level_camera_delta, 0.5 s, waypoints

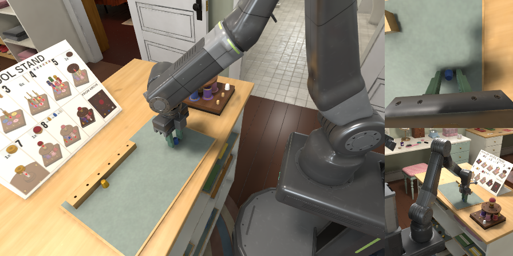R -89 518 463, 0 100 0, 58 0 82, 33. Base. Camera 541, -5 71 70, 100 6 0

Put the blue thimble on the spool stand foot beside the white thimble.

R502491502500500500475 B500500500
